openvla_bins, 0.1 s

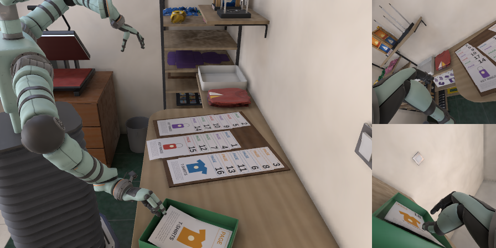R -77 260 865, 66 75 9, 52 -37 -77, 12, tips 13 23 105, 13 59 106, 5 37 62. L -241 -345 1333, 0 87 49, -84 27 -47, 81, tips 13 10 103, 18 -89 104, 3 -90 105. Base. Camera 722, 0 -87 -49

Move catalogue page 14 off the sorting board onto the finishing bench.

123 118 139 128 128 128 72 128 128 128 128 128 128 128 128 128 128 128 128 128 128 128 255 128 128 128 128 128 128 128 128 128 128 128 128
